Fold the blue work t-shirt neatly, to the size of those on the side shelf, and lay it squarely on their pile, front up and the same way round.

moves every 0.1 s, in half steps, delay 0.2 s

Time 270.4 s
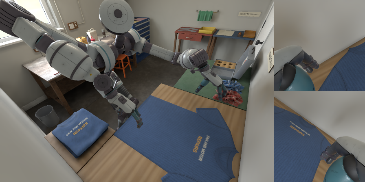C540 R479648361500600500583500444119t521486652i530630654m506630655e370523398 L607651406500600501416499555119t522514652i530370654m506370654e585645525

hold
L493488517500492500500
L484470541500480500500
L479456561500470500500
L475452566500466500500e512478518
L473452565502466501500e520456524
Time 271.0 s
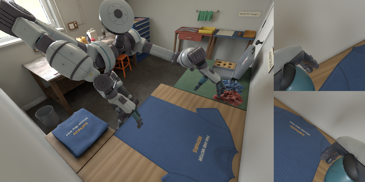C540 R479648360500600500583500444119t521486652i530630654m506630655e370523398 L605647411500600500412500547119t522514652i530370654m506370654e585645526

L476452564502466501500e528432533
L474452563502468501500e535400545
L476450564502468501500e538362558
L475450566503468503500e532338565
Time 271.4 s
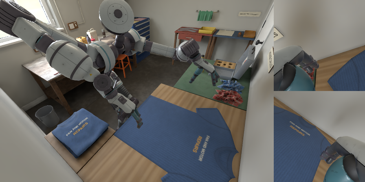C540 R479648361500600500583500444119t521486652i530630654m506630655e370523398 L600637424501600499403501524119t522514652i530370654m506370654e589637532

L475450568503466503500e519338559
L475450568501466502500e506348554
L475450566501466502500e496354551
L477450566501466502500e486362548
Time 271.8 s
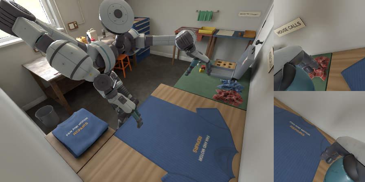C540 R479648361500600500583500444119t521486652i530630654m506630655e370522398 L595627438501600500400501501119t522514652i530370654m506370654e595608544

L477450566501466502500e479372544
L475450566501466502500e472378540
L475450566501466502500e466384538
L475450566501466502500e462390539
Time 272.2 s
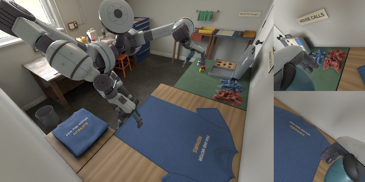C540 R479648361500600500583500444119t521486652i530630654m506630655e370522397 L590617451501600499403501478119t522514652i530370654m506370654e593580554

L475450566501466502500e458398538
L475450566502466501500e454402539
L475450566502466501500e452410538
L475450566502468501500e449416540
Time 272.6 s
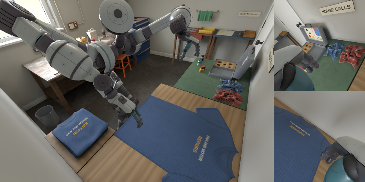C540 R479648361500600500583500444119t521486652i530630654m506630655e370522398 L585607464500600499411500455119t522514652i530370654m506370654e586558563

L475450566503468503500e445418539
L482462549503474503500e457438527
L491480524502486501500e478470512
Le494492500
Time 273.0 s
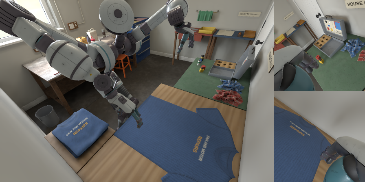C540 R479648361500600500583500444119t521486652i530630654m506630655e370522398 L581597478500600499423500436119t522514652i530370654m506370654e576541572

hold
hold
hold
hold
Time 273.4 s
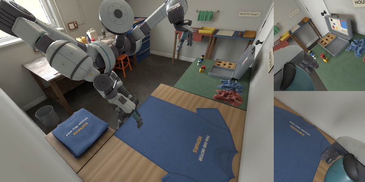C540 R479648360500600500583500444119t521486652i530630654m506630655e370523398 L580596479500600500425500434119t522514652i530370654m506370654e574537574

L498498501
hold
hold
R500498500500502500500
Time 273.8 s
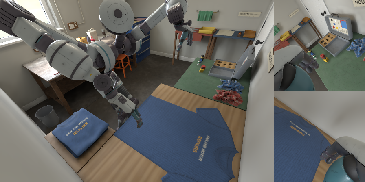C540 R479648361500600500583500444119t521486652i530630654m506630655e370522398 L580596480500600500425500434119t522514652i530370654m506370654e573537573

R500486500500514500500e474520497
R500472500500526500500e458532494
R498464501500532500500e465524498 L498500499
R498464501500534500500e476516497
R499466502500534500500e481518495
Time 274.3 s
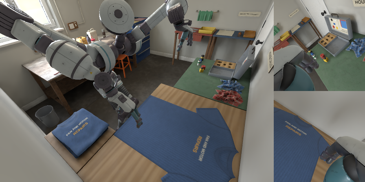C540 R479646361500600500577500437119t521486652i530630654m506630655e365526397 L580596480500600500425500434119t522514652i530370654m506370654e573538574

R502464501499534502500e494504498
R500464500499534502500e510488507
R500466500499534502500e510490503
R499466502498534499500e506504493
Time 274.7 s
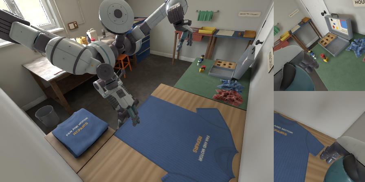C540 R478638361500600500560500420119t521486652i530630654m506630655e361529397 L580596479500600500425500434119t522514652i530370654m506370654e574537573

R500464500500534500500e509498496
R500464500499534502500e514496494
R500466500499534502500e515500490
R502466501500534500500e520492495
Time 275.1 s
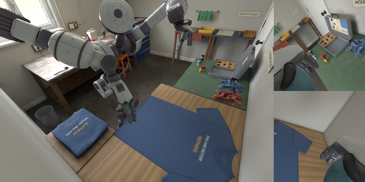C540 R478630361501600500538500408119t521486652i530630654m506630655e362528397 L580596479500600500425500434119t522514652i530370654m506370654e573537573

R502466501500532500500e522490496
R499464502499532502500e523494492
R500464500499534502500e526488495
R500466500499534502500e528488495
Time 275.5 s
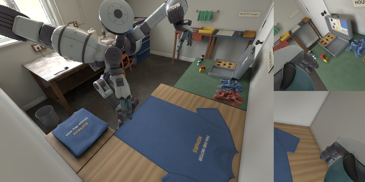C540 R478623361501600500514500401119t521486652i530630654m506630655e366527396 L580596479500600500425500434119t522514652i530370654m506370654e573537573

R502466501500534500500e527492491
R500466500502534501500e528488495
R501464498501534502500e530486496
R500464500499532502500e529492492
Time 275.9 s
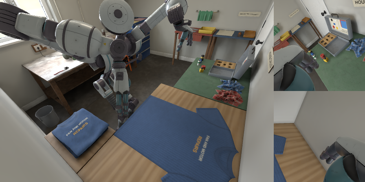C540 R478616361501600499490500401119t521486652i530630654m506630655e370525394 L580596479500600500425500434119t522514652i530370654m506370654e573537573

R502464501499532502500e530488498
R500464500500534500500e532488498
R500468500500532500500e526498491
R500478500500520500500e515502490
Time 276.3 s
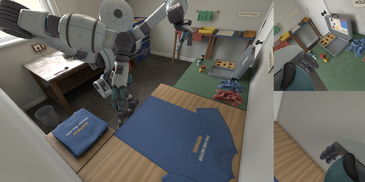C540 R478608361500600500466500406119t521486652i530630654m506630655e376523393 L580596479500600500425500434119t522514652i530370654m506370654e573537573

R500494500501508502500e510502494
hold
hold
R482498503500512500500
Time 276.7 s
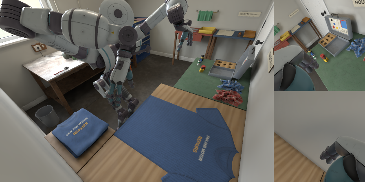C540 R478604361500600500452500412119t521486652i530630654m506630655e379523392 L580596479500600500425500434119t522514652i530370654m506370654e573537573

R467496505500526500500
R458494509500534500500
R458494509500534500500
R459494507500534500500
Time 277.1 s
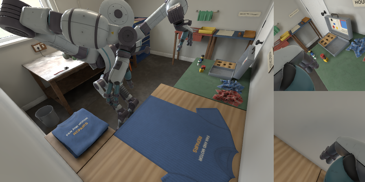C540 R475604362500600500444500417119t521486652i530630654m506630655e379522393 L580596479500600500425500434119t522514652i530370654m506370654e573537573

R460494508499534502500
R460494508501534502500
R460494510501534502500
R459494507500534500500
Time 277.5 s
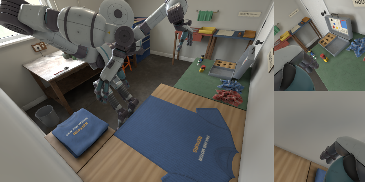C540 R466602364501600500426500433119t521486652i530630654m506630655e377520397 L580596479500600500425500434119t522514652i530370654m506370654e573537574

R459494507500534500500
R458494509499534502500
R460496510501534502500
R460494508501534502500e488494513
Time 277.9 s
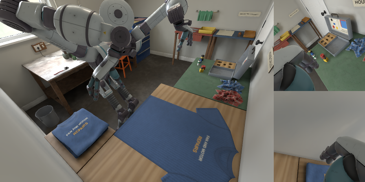C540 R458601366501600500412501453119t521486652i530630654m506630655e374518401 L580596479500600500425500434119t522514652i530370654m506370654e573537573

R459494505502534501500
R459494507500534500500
R458494509499534502500
R460494510499534502500
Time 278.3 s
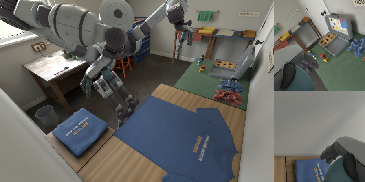C540 R450600368501600500403501475119t521486652i530630654m506630655e371517404 L580596479500600500425500434119t522514652i530370654m506370654e573537574

R464496509501532502500
R476498504502520501500
hold
hold
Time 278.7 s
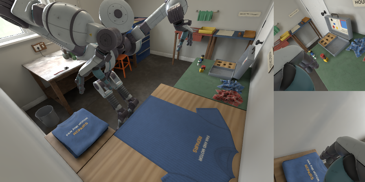C540 R441599370500600500400500500119t521486652i530630654m506630655e368515409 L580596480500600500425500434119t522514652i530370654m506370654e573537573

R502500501499500502500
hold
hold
B500501499
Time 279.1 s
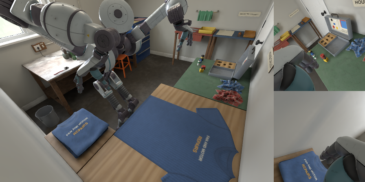C540 R440599370500600500400500503119t521486652i530630654m506630655e368515409 L580596479500600500425500434119t522514652i530370654m506370654e573537573

B499504490
B498512474
B497520456
B496527442
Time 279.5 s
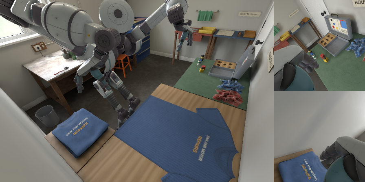C540 R439599370500600500400500504119t521486652i530630654m506630655e368514411 L580596479500600500425500434119t522514652i530370654m506370654e574537573

B496530434
B496531433
B497528438
B497523450
